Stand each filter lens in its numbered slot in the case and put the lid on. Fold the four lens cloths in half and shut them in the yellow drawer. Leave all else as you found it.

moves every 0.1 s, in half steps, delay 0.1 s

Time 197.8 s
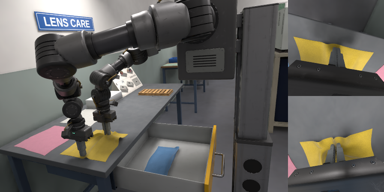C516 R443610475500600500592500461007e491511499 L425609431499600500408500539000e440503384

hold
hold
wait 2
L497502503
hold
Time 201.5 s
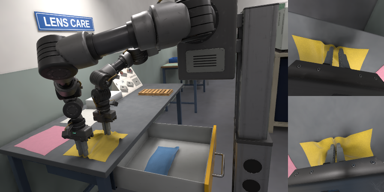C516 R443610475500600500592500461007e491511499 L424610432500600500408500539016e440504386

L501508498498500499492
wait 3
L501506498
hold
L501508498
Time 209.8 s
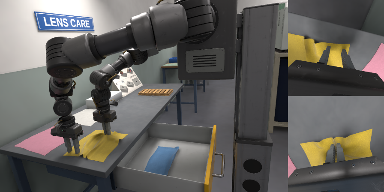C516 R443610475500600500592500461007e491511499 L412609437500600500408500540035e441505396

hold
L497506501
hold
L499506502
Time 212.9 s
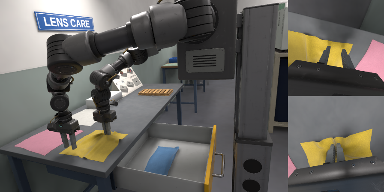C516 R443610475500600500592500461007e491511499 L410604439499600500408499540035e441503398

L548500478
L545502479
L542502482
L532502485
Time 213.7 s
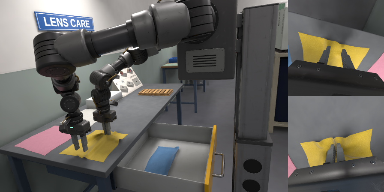C516 R443610475500600500592500461007e491511499 L423604432500600500408500539035e440502384

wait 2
L500510504
L503520510
L506526513500502500500
L504522512
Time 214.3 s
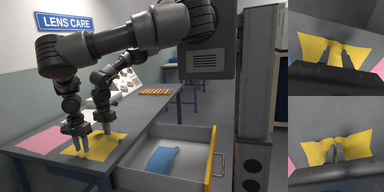C516 R443610475500600500592500461007e491511499 L424606434500600500408500539035e440503385

L503516508
hold
hold
hold
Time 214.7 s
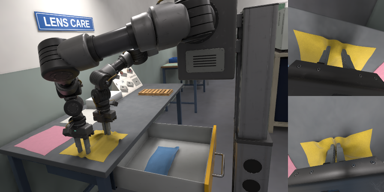C516 R443610475500600500592500461007e491511499 L425609435500600500408500540035e441505387

hold
L498504499
L498508499
L498510499
L499508502
L499508502
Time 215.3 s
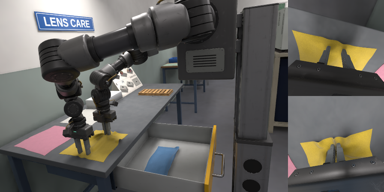C516 R443610475500600500592500461007e491511499 L424610435500600500408500540035e441506387

hold
L499508502
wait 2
L499508502500500500490
L499508502500500500490
L499508502501500498490
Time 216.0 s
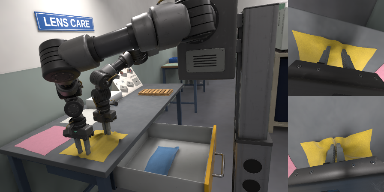C516 R443610475500600500592500461007e491511499 L425610435500600500408500540035e441506387

L499508502501500498490
L500506500501500498490
L500508500500502500490
L500508500500500500491
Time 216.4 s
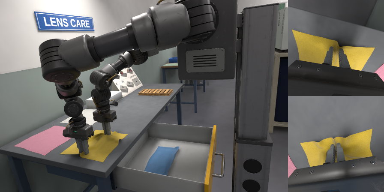C516 R443610475500600500592500461007e491511499 L424610435500600500408500540017e441506387

L500508500500500500492
hold
hold
hold
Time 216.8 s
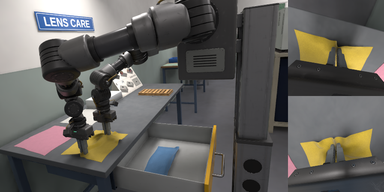C516 R443610475500600500592500461007e491511499 L424610435499600500408499540007e441506387

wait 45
R499502502 L500502500
R499496502 L500496500
R499488502 L500488500501500498495
R499480502 L500480500
R502472501 L502472501
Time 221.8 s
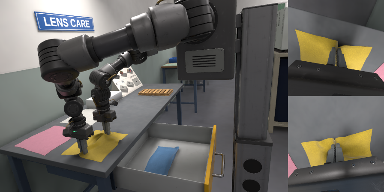C516 R443609475500600500592500461003e491510500 L424609435500600500408500540005e441506387

R504466501 L504466500
R507458503 L508458501
R512450507 L512450503
R520446510 L519448506
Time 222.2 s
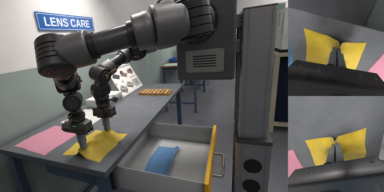C516 R444603475500600500592500461003e490505504 L425603435500600500408500540002e440502385

R527446513 L526448506
R529448514 L529450507
R529450514 L529450507
R529450514498502499500 L530450506
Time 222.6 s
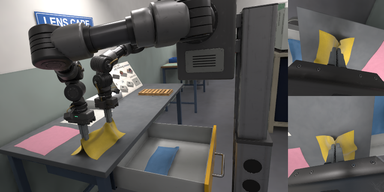C516 R448592477499600500592501461003e489497515 L429592436500600500408500540002e440496382

R527452513 L530452506e499464497
R525458512 L526456506
R520466508501500498500 L521466506
R517476507 L516476504
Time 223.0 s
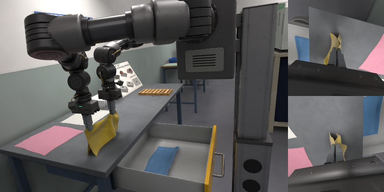C516 R453583480499600499592501460003e490490523 L435583437500600500408500540002e439489382

R511482504 L510482502e499480502
R507490505e502486505 Le502484505
L502496501
R502500501
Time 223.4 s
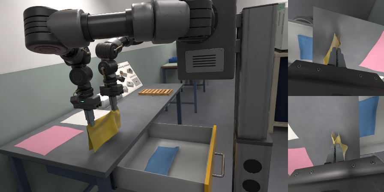C516 R456579481500600500592500460003e490487526 L437579438500600500408500540002e439486382

L501498498
R500500500
hold
hold
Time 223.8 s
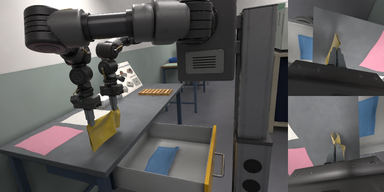C516 R456579481500600500592500460003e490487525 L437579438500600500408500540002e439486382

hold
hold
hold
hold
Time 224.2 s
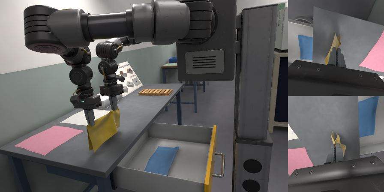C516 R456579481500600500592500460003e490487525 L437579438500600500408500540002e439486382

hold
hold
hold
hold
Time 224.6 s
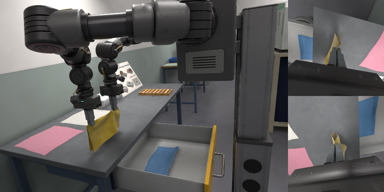C516 R456579481500600500592500460003e490487526 L437579438500600500408500540002e439486382

hold
hold
hold
hold
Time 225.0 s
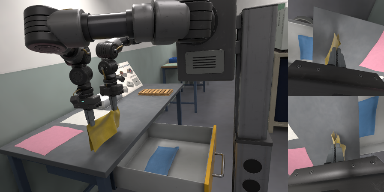C516 R456579481500600500592500460003e490487526 L437579438500600500408500540002e439486382

hold
hold
hold
hold
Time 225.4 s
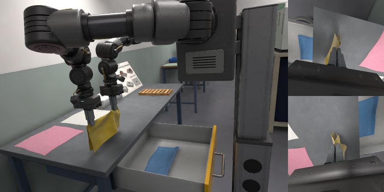C516 R456579481500600500592500460003e490487526 L437579438500600500408500540002e439486382

hold
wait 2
R506500502 L506500500
R514500503e501492509 L512500503
R522500505e503486510 L522498505
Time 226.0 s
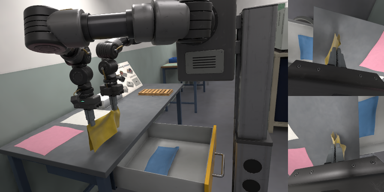C516 R456579481500600500592500460003e490487526 L438579438500600500408500540002e439486382

R527498507e504482512 L527498507
R536500508e505488519 L536500508
R543498511 L541498510
R549498511 L549498513e500492522
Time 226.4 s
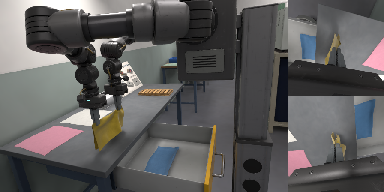C516 R462579482500600500592500460003e491484528 L444579439500600500408500540002e439486383

R555498513 L555498513e501478530
R558498512 L557498514
R558500512 L557498514
R558500512 L557498514
